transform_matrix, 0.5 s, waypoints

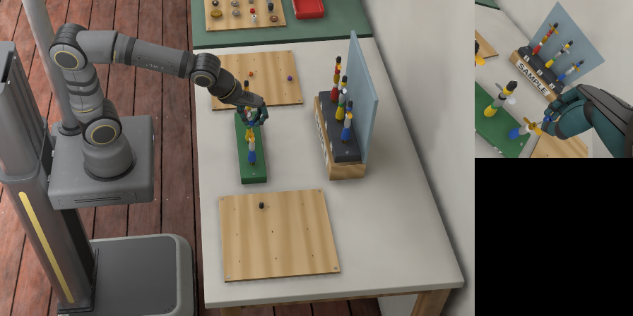R 458 -72 183, 0 0 -100, 100 0 0, 10, tips 12 28 104, 20 49 106, 5 51 105. Base. Camera 360 -1191 1286, 3 67 -74, 100 -8 -3
matrix: 0.004 1.000 -0.001 0.458 1.000 -0.004 -0.004 -0.072 -0.004 -0.001 -1.000 0.183; gripper: 0.010; thumb: 0.012 0.028 0.104; index: 0.020 0.049 0.106; middle: 0.005 0.051 0.105
base: 0.000 0.000 0.000

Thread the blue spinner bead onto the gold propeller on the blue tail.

matrix: 0.004 1.000 -0.001 0.458 1.000 -0.004 -0.004 -0.071 -0.004 -0.001 -1.000 0.156; gripper: 0.006; thumb: 0.013 0.030 0.104; index: 0.020 0.047 0.105
